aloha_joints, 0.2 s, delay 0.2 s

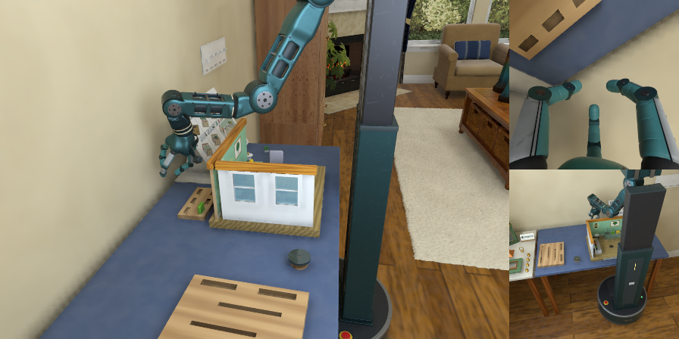R joints -30 25 75 -14 -112 3, 530 192 130, 53 1 -85, 75 48 47, 45, tips 0 -31 152, 27 15 153, -27 15 152. Torso joints 788. Base. Camera -2 1139 631, 22 -87 -44, -97 -22 -5
[-0.529, 0.442, 1.304, -0.239, -1.958, 0.050, 0.30, 0.000, -0.031, 0.152, 0.027, 0.015, 0.153, -0.027, 0.015, 0.152, 0.788, 0.000, 0.000, 0.000]

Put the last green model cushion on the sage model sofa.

[-0.540, 0.516, 1.116, 0.104, -1.948, 0.602, 0.30, 0.000, -0.031, 0.152, 0.027, 0.015, 0.153, -0.026, 0.016, 0.153, 0.788, 0.000, 0.000, 0.000]
